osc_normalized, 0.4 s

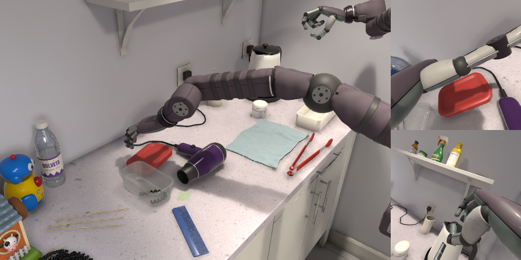R 680 -259 317, 51 45 -73, 74 20 64, 8, tips 16 24 122, 16 60 123, 7 35 79, -9 32 70, -22 32 62. L 838 425 53, 12 -7 -99, -94 -32 -9, 104, tips 140 -4 37, 22 -119 138, 4 -127 139, -14 -121 134, -27 -98 121. Camera 109 1072 689, 56 -65 -51, -76 -65 0

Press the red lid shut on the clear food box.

[0.002, 0.004, 0.000, 0.000, 0.000, 0.001, 0.86, 0.000, 0.000, 0.000, 0.000, 0.000, 0.000, 0.000, 0.000, 0.000, 0.000, 0.000, 0.000, 0.000, 0.000, 0.000, 0.010, 0.041, 0.003, -0.017, 0.020, -0.073, -0.82, 0.000, 0.000, 0.000, 0.000, 0.000, 0.000, 0.000, 0.000, 0.000, 0.000, 0.000, 0.000, 0.000, 0.000, 0.000]
